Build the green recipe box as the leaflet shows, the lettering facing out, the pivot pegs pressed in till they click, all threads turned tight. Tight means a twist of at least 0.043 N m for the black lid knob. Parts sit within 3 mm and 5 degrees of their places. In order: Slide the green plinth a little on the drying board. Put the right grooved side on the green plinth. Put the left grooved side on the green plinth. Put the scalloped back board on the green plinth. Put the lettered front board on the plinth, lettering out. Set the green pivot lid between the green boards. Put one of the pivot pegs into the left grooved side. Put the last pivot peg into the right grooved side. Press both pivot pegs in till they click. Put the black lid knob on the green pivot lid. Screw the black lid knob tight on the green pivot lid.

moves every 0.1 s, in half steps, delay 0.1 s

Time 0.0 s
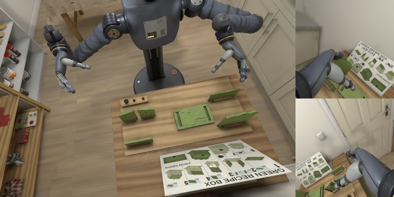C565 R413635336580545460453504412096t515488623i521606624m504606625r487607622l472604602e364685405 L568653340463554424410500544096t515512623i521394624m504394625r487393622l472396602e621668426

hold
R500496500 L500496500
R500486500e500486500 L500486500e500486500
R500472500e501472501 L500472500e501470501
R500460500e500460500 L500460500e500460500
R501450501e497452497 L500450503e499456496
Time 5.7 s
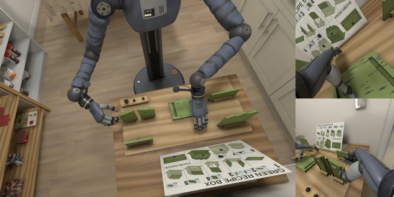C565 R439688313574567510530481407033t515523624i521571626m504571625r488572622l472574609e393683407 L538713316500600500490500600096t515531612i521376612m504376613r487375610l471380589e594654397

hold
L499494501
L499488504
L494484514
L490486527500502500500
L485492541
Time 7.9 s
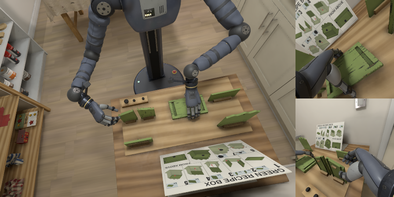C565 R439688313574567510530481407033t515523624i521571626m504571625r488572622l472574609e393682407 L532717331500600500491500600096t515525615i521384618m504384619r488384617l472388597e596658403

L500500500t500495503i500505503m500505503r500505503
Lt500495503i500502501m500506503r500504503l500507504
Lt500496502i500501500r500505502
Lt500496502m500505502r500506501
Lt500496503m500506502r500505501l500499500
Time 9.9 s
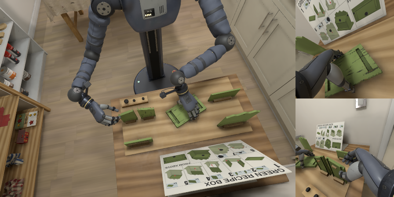C565 R439689314574567510530481407028t515525624i521568626m504568625r488569622l472571609e394683407 L528717325500600500444500583096t514516621i521391622m504391624r487391620l472398603e579664395

R524520501t500504500i500494500m500495500r500495500l500495500 L500500500t500503498i500498498m500497498r500497498l500497498
R523520503t500504500i500494500m500495500r500495500l500495500 L500492500t500504497i500496497m500496497r500496497l500496497
R517516503499500499500t500504500i500493500m500495500r500495500l500494500 L500480500t500506496i500491494m500492494r500492495l500491494
R510508501t500504500i500493499m500495500r500494500l500494500 L504456501501500501500t501511494i500487491m500488491r500489492l499486489
Rt500504500i500493499m500495500r500494500l500494500 L510432501506502503500t500509495i500491495m500490493
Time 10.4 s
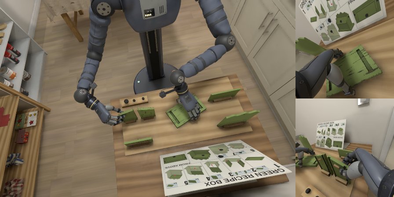C565 R444693314574567510530480407013t515531624i521559626m504561625r488562622l472563609e397685408 L528714325500600500444500583096t514523617i521383617m504384619r487383616l472389597e579664395

Rt500499500i500499499m500495500r500494500l500494500 L520410500511506508500t501506496r500494496l499493494e531462488
Rm500495500r500494500l500494500 L530398501514508514500r500497498e542452491
Rm500495500r500494500l501495500 L542390500516512521500l500499499
Rt500503500m500500499 L552388498514518525500i500500499
R501492501t501520494i499491497m500497498 L564394492509524531500
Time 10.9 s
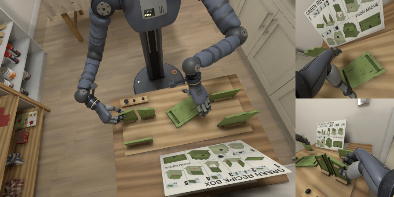C565 R445694314574566510530480407011t515530625i521557625m504554626r488553622l472554610e397685409 L534691325490599510450486585096t515531612i521376613m504376614r487375610l470380589e588654393

R501480501t504535485i499483493m500493496 L575402486502526535500
R499458501501502501500t506543476i499476489m501488494r501496498 L590420482491528538500
R497440509503502500500t505540477i498476488m501488493r501495497 L603438478482530538500
R495428528507506501500t505540477i499474487m501486493r501492496l500499500 L617460475474528538500
R496424550514512503500t504539478i499473487r501493497 L627480470465524536500
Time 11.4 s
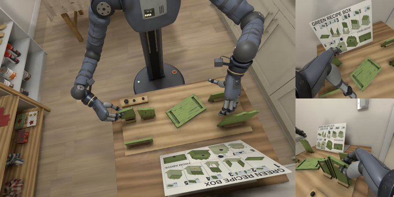C565 R444683315574566510529482406005t517536623i521558625m504554625r488551622l473553610e395683408 L558665321459590512483479596096t515531612i521376612m504376614r487375610l470380589e605646405

R516426561523520505500r501494497e472486523 L628500469461520529500
R545436560530526507500e483490506 L623516469461514523500
R577456542530532510500e501498479 L613528470463508517500
R599478522526534511500t502540478i499472486m502488494r500497499e526506447 L603534472468504513500
R612494503518538510500e559520431 L575528478476502507500
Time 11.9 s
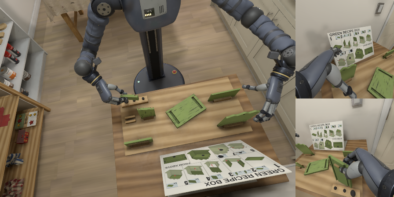C565 R453668329572569508509502400005t517536624i520558626m503553624r488548620l473552610e389680410 L587666313440580492498508600096t515531612i521376612m504376614r487375610l470380589e611650417

R619506490511544508500e593530428 L545520488486502503500
R617514483503548508500 L518508496
R613520479496552507500 L506500500497500500500
R604526476489554503500 L499500501
R593530476484554502500e606518497
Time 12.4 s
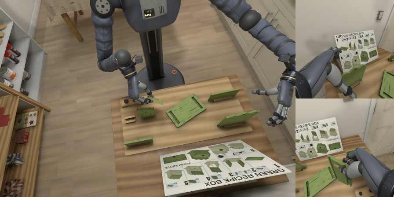C565 R487671324564575482463509407005t517535624i521557626m501552625r487549621l473552610e415688394 L599670309437576483499521598096t515531612i521376612m504376614r487375610l470380589e609653415

R579532477480552500500e573504488
R565532477480548497500t501540478m504488493e556496480
R549534481482540496500e551498491
R537534485486532497500e547502507
R521528493491520497500t500540478m496488494
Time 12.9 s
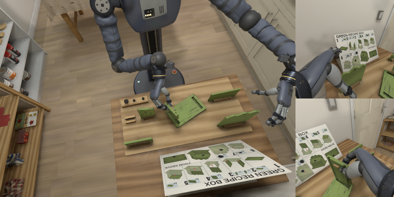C565 R505680317549568445428496431005t517534624i522556625m509553625r487549621l473552610e436690392 L599671309437576483499521598096t515531612i521376612m504376614r487375610l470380589e609653416

R507518499
R499508499499502499500
R496502499m502488493
hold
hold
